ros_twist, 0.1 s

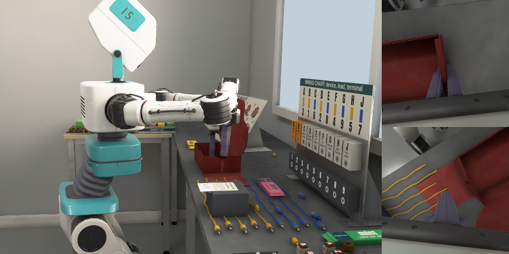R 435 -189 110, -3 7 -100, 79 61 2, 0. L 517 116 19, 1 2 -100, 22 98 2, 9. Base. Camera -187 -1462 444, 35 92 -16, 94 -35 1

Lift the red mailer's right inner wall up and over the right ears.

right_twist: {linear: {x: -0.023, y: -0.170, z: -0.096}, angular: {x: -0.16, y: -0.10, z: 1.21}}
right_gripper: {position: 0.000}
left_twist: {linear: {x: 0.000, y: 0.000, z: 0.000}, angular: {x: 0.00, y: 0.00, z: 0.00}}
left_gripper: {position: 0.000}
cmd_vel: {linear: {x: 0.000, y: 0.000}, angular: {z: 0.00}}
